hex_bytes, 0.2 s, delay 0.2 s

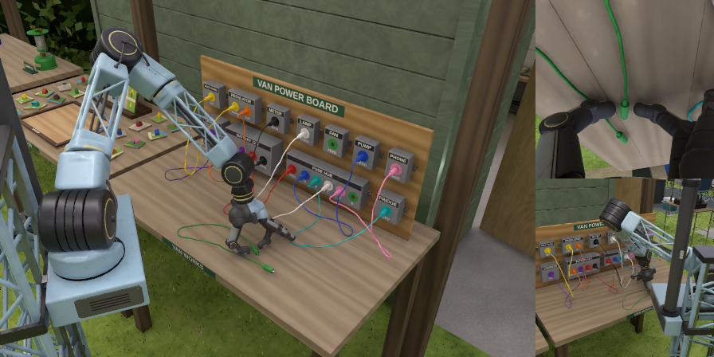R -34 980 1097, 17 97 -18, 88 -7 46, 26, tips 0 -26 157, 30 125 157, 0 24 160, -30 123 159. Base. Camera 985, 0 54 84, 100 -1 0

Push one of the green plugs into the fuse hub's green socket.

8008008007F4809804E1880083C7F98008008008007BA801800800800800800800
